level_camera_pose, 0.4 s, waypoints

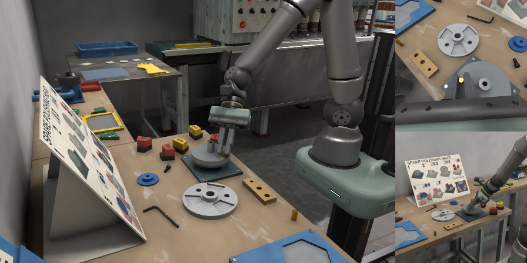R 75 403 768, -20 74 -64, -95 1 31, 11. Base. Camera 471, 0 41 91, 100 -1 0
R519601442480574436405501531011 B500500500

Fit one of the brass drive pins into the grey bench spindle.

R519601442480575436405501531022
